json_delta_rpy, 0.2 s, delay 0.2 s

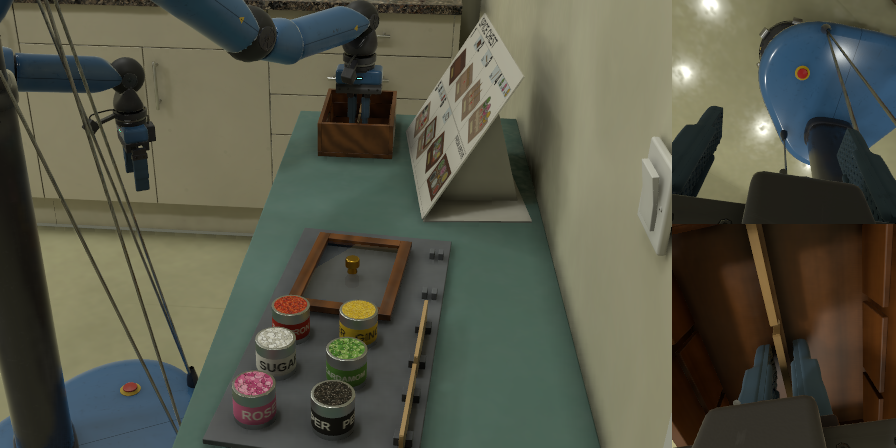R 617 56 884, 0 0 -100, 88 -48 0, 16. L 165 216 773, 0 0 -100, 0 -100 0, 94. Base. Camera -123 -1515 1542, 36 81 -46, 92 -40 1

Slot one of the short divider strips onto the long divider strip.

{"right": {"position": {"x": -0.8, "y": -0.1, "z": 10.9}}}
